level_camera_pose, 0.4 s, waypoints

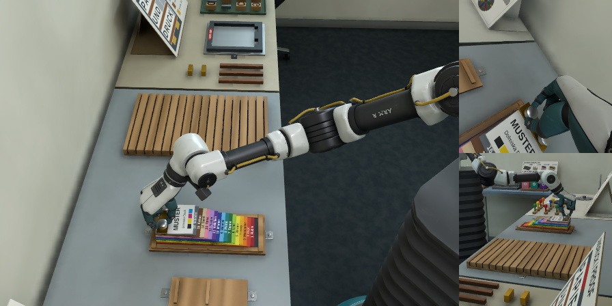R -173 967 647, 0 100 0, -89 0 -46, 10, tips 16 29 125, 15 63 126, 7 45 70, -10 41 62, -22 41 56. Base. Camera 1853, 0 74 68, 100 0 0
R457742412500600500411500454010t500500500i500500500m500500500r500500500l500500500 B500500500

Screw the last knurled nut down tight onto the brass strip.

R457741412500600500412500453015t491497500i508503500m500500499l501500500
